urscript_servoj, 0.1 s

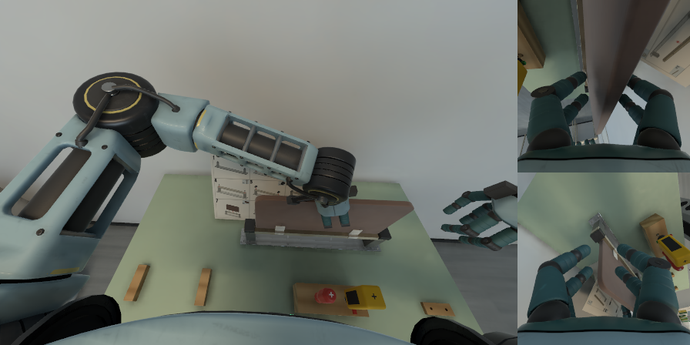R joints 100 115 -86 127 -79 95 49, 302 -430 310, 10 14 -98, -82 57 0, 35, tips 18 -25 131, 19 26 132, -19 25 131, -19 -25 131. L joints 104 -1 -100 104 -102 61 115, 354 -177 271, 26 -36 -90, 97 10 24, 45, tips 18 30 131, 19 -31 131, -19 -31 131, -19 30 131. Torso joints 764. Base. Camera 128 1 678, 63 4 -78, 5 -100 0
servoj([1.7411, 2.0008, -1.5002, 2.2167, -1.3753, 1.6596, 0.8502]) # right
rq_move(176) # right
set_thumb([0.018, -0.025, 0.131]) # right
set_index([0.019, 0.026, 0.132]) # right
set_middle([-0.019, 0.025, 0.131]) # right
set_ring([-0.019, -0.025, 0.131]) # right
servoj([1.8091, -0.0240, -1.7410, 1.8219, -1.7759, 1.0622, 2.0063]) # left
rq_move(152) # left
set_thumb([0.018, 0.030, 0.131]) # left
set_index([0.019, -0.031, 0.131]) # left
set_middle([-0.019, -0.031, 0.131]) # left
set_ring([-0.019, 0.030, 0.131]) # left
set_torso([0.764])
set_base([0.000, 0.000, 0.0000])

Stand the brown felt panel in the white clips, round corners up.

servoj([1.7411, 2.0017, -1.5001, 2.2180, -1.3753, 1.6595, 0.8505]) # right
servoj([1.8298, -0.0135, -1.7093, 1.8250, -1.7418, 1.0853, 1.9890]) # left
rq_move(154) # left
set_index([0.019, -0.030, 0.131]) # left
